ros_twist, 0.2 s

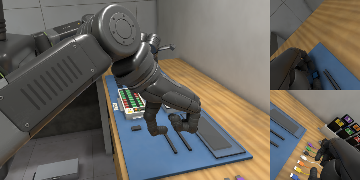R 456 -357 162, 0 0 -100, 100 0 0, 7, tips 17 31 107, 18 63 108, 6 43 74, -9 41 66, -21 39 59. L 639 372 8, 0 0 -100, -19 -98 0, 12, tips 18 -28 106, 18 -67 108, 7 -43 74, -9 -40 66, -22 -39 59. Base. Camera 330 -665 407, 17 90 -41, 98 -21 -5

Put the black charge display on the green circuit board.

right_twist: {linear: {x: 0.000, y: 0.000, z: 0.000}, angular: {x: 0.00, y: 0.00, z: 0.00}}
right_gripper: {position: 0.007}
right_thumb: {thumb_x: 0.000, thumb_y: 0.000, thumb_z: 0.000}
right_index: {index_x: 0.000, index_y: 0.000, index_z: 0.000}
right_middle: {middle_x: 0.000, middle_y: 0.000, middle_z: 0.000}
right_ring: {ring_x: 0.000, ring_y: 0.000, ring_z: 0.000}
right_little: {little_x: 0.000, little_y: 0.000, little_z: 0.000}
left_twist: {linear: {x: 0.002, y: -0.001, z: -0.004}, angular: {x: 0.00, y: 0.00, z: 0.00}}
left_gripper: {position: 0.012}
left_thumb: {thumb_x: 0.000, thumb_y: 0.000, thumb_z: 0.000}
left_index: {index_x: 0.000, index_y: 0.000, index_z: 0.000}
left_middle: {middle_x: 0.000, middle_y: 0.000, middle_z: 0.000}
left_ring: {ring_x: 0.000, ring_y: 0.000, ring_z: 0.000}
left_little: {little_x: 0.000, little_y: 0.000, little_z: 0.000}
cmd_vel: {linear: {x: 0.000, y: 0.000}, angular: {z: 0.00}}
